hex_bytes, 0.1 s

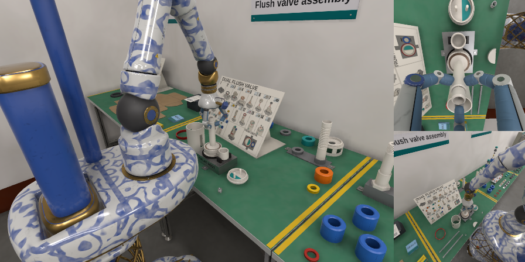R 26 426 873, 0 100 0, -100 0 -9, 20, tips 0 -19 131, 15 9 132, -16 9 132. Base. Camera 593, -4 45 89, 100 8 0

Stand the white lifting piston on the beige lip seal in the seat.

7FF7FF81F800800800F65800800800800800800800800800800800800
